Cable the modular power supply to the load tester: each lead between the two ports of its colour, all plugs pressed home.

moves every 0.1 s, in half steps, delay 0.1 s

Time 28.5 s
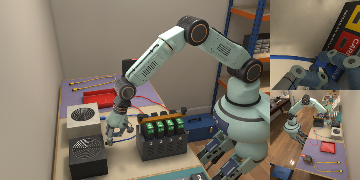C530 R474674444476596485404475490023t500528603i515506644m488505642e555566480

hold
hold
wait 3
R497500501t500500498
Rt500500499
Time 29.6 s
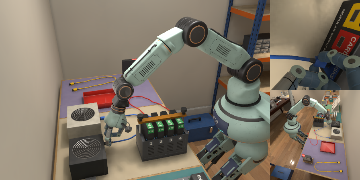C530 R472674444477596485404475490022t500529602i515506644m487505642e555567480

R494500500498502506500
R494500498497500508500
hold
hold
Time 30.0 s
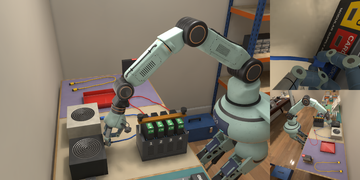C530 R472674444473595484404472491022t500528602i514504643m487503642e555566480

R496500501499500502500t500499499i490499501m510498500
Ri484495491m516495491
Ri483496490
Rt500500501
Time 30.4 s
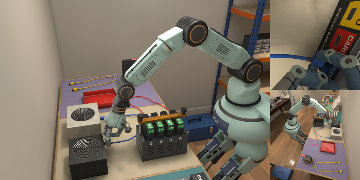C530 R471674444473595483405471491020t500528601i514501644m488501643e555566480

Ri484500491m514499491
Rm514499492
hold
hold
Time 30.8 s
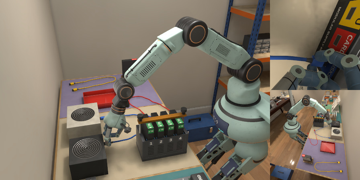C530 R471674444473595483405471491020t500528602i514501643m488501641e555566480

hold
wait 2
R499500497504506506500
R496500494507510511500
R496500494504506514500
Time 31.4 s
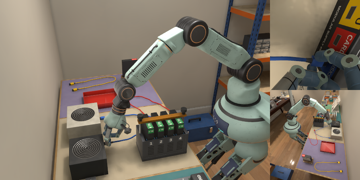C530 R471674443468594487406467494020t500528602i514500642m488500641e556566479

R495500496500502513500
R494500498497500508500i485501493
Rm515501493
hold
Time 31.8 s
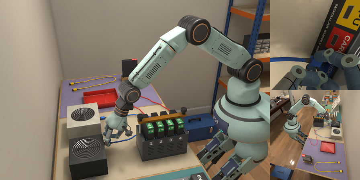C530 R470674443463592487408462494020t500528602i514499642m488499640e557564478

hold
Ri477495487m522496487
Ri476495485m523495485
Rm523496486
Ri477498487
hold
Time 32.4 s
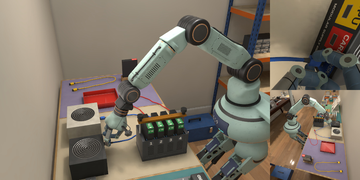C530 R470674443463592487408462495020t500528602i513497641m487497639e557565478

hold
hold
hold
hold
hold
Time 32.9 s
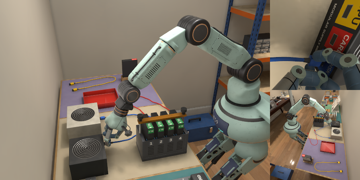C530 R470674443463592487408462495020t500528602i513497641m487497639e557565478

R496500501499496508500
R494502500499490515500
R494502498499492510500
R496500494
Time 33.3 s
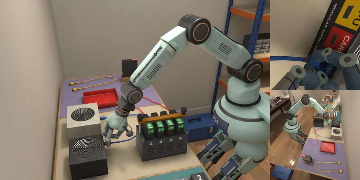C530 R469675443458589484411456491021t500528602i513496641m488495639e557564479

hold
R497500497
R494500504
R494500511
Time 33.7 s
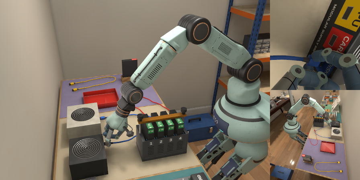C530 R469675443458589484411456491021t500528602i513495640m488494639e557564479

R495500509499500502500
hold
R496500499
R497502495
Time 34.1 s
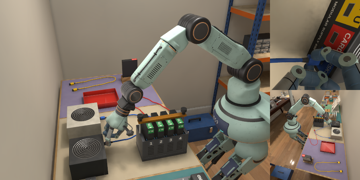C530 R469674444457589484411455491021t500528602i514493640m488494639e557563479

R497502495
hold
hold
R497500497499504502500
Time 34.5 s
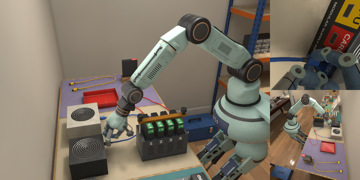C530 R469675443457589484411455491021t500528602i514494640m488494639e557563479

R495498496497510503500
R494498498
R495500503499502502500
hold
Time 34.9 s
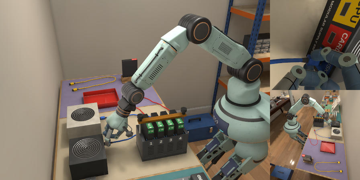C530 R469674443455588485411454495021t500528602i514493640m488494639e557563479

R496500501
R496500492
R498500487
hold
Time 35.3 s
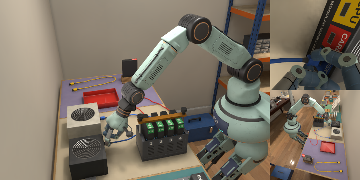C530 R469674443455588485411454495022t500528602i513494640m487494639e558563478

hold
R497500497
R496500501
R496500501
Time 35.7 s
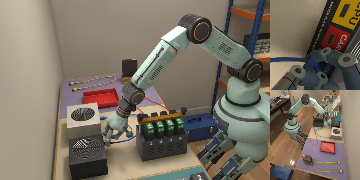C530 R469674443455588485411454495021t500528602i513494640m487494639e558563478

hold
hold
R494500500503498503500
R490500499507494504500
hold
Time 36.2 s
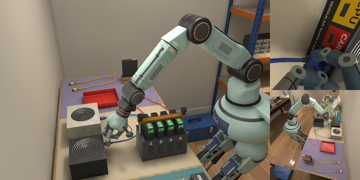C530 R468674443454588486412453493022t500528602i513493640m488493638e558563478

hold
hold
Ri477501487m524501487
Ri475500484m524500485
hold
